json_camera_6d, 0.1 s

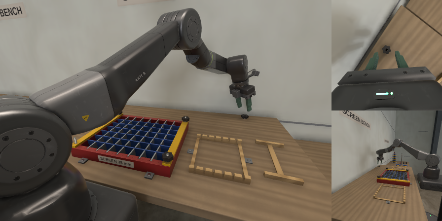R 394 -18 792, 35 82 46, 38 32 -87, 48. Base. Camera 345, -2 -93 -36
{"arm": {"position": [0.394, -0.018, 0.792], "rotation": [0.854, -0.480, 0.199, 0.382, 0.321, -0.867], "gripper": 0.048}, "base": [0.000, 0.000, 0.000]}

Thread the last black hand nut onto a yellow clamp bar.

{"arm": {"position": [0.395, -0.017, 0.794], "rotation": [0.854, -0.481, 0.197, 0.383, 0.327, -0.864], "gripper": 0.048}, "base": [0.000, 0.000, 0.000]}
